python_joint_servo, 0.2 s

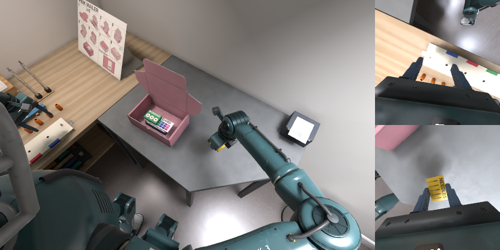R joints 97 52 -114 100 95 -62 -17, 481 -236 931, 8 15 -99, 88 -47 -1, 39. L joints 100 115 -106 126 86 -78 -82, 264 456 961, 14 -9 -99, -99 6 -14, 70. Torso joints 436. Base. Camera 159 -250 1594, 46 21 -87, 41 -91 0
right.servo_j([1.701, 0.907, -1.983, 1.742, 1.657, -1.088, -0.292])
right.gripper.move(0.039)
left.servo_j([1.743, 2.008, -1.851, 2.203, 1.502, -1.361, -1.432])
left.gripper.move(0.070)
torso.move(0.436)
base.move(0.000, 0.000, 0.000)

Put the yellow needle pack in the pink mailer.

right.servo_j([1.703, 0.786, -1.977, 1.768, 1.648, -1.078, -0.217])
right.gripper.move(0.037)
left.servo_j([1.745, 2.008, -1.845, 2.203, 1.506, -1.367, -1.433])
torso.move(0.434)
